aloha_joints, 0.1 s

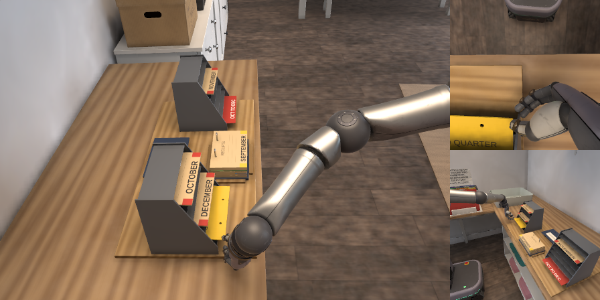R joints 79 -3 75 52 63 80 110, 592 8 825, 63 -65 -43, -29 31 -91, 12, tips 12 27 105, 20 51 105, 6 52 106, -8 34 55. Torso joints 765. Base. Camera 474 540 1561, 15 -76 -64, -99 -15 -6
[1.382, -0.060, 1.307, 0.901, 1.095, 1.394, 1.913, 0.14, 0.012, 0.027, 0.105, 0.020, 0.051, 0.105, 0.006, 0.052, 0.106, -0.008, 0.034, 0.055, 0.765, 0.000, 0.000, 0.000]

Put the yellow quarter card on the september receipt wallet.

[1.380, -0.039, 1.310, 0.829, 1.103, 1.348, 1.824, 0.14, 0.012, 0.028, 0.105, 0.020, 0.051, 0.105, 0.006, 0.052, 0.106, -0.008, 0.034, 0.055, 0.765, 0.000, 0.000, 0.000]
